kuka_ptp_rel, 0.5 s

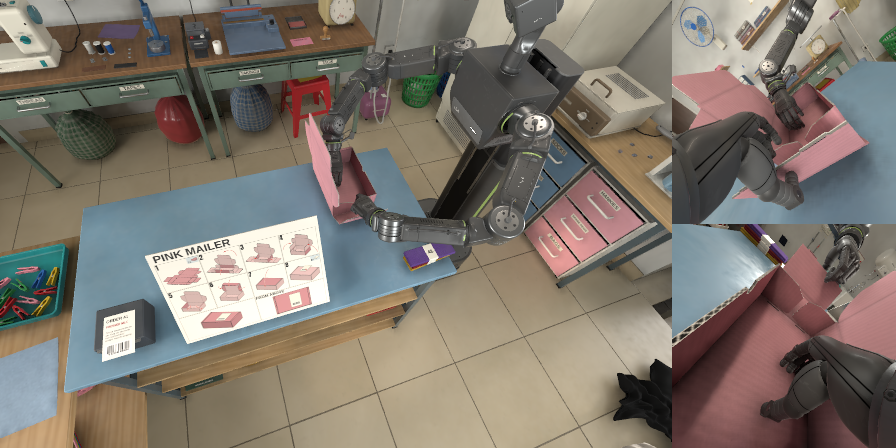R joints 73 26 -92 69 107 -48 -52, 572 -46 835, 3 0 -100, 14 99 1, 52, tips 14 7 105, 18 72 106, 3 71 106, -11 72 102, -23 74 92. L joints 64 50 -72 76 130 -58 -75, 559 177 912, 6 -35 -94, -17 92 -35, 25, tips 13 -13 91, 13 -65 91, 5 -37 62, -8 -34 55, -18 -32 50. Torso joints 708. Base. Camera 870 713 1777, -21 -50 -84, -95 30 6

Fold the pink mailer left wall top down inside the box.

R: GRIP(60.6)
R: SET_thumb({thumb_x -0.1, thumb_y -0.9, thumb_z -1.0})
R: SET_index({index_x -0.2, index_y -0.5, index_z -0.9})
R: SET_middle({middle_x -1.0, middle_y 0.8, middle_z -0.1})
L: PTP_REL {A1 5.30, A2 -3.72, A3 -2.88, A4 4.41, A5 -7.33, A6 2.57, A7 12.04}
L: GRIP(25.1)
L: SET_thumb({thumb_x 0.6, thumb_y -0.6, thumb_z -0.5})
